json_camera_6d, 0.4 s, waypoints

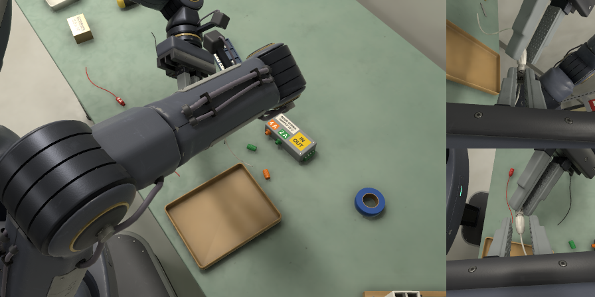R -37 -60 769, -46 16 87, 68 -57 47, 22. L -59 -75 795, 10 96 -28, -66 -14 -74, 10. Camera 1691, -4 -50 -87
{"right": {"position": [-0.037, -0.060, 0.769], "rotation": [-0.567, -0.809, -0.156, 0.681, -0.566, 0.465], "gripper": 0.022}, "left": {"position": [-0.059, -0.075, 0.795], "rotation": [0.744, -0.259, -0.616, -0.660, -0.143, -0.737], "gripper": 0.010}}

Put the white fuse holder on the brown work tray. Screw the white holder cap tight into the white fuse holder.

{"right": {"position": [-0.036, -0.057, 0.773], "rotation": [-0.281, -0.789, -0.546, 0.677, -0.566, 0.470], "gripper": 0.022}, "left": {"position": [-0.058, -0.075, 0.795], "rotation": [0.744, -0.259, -0.616, -0.660, -0.144, -0.737], "gripper": 0.000}}
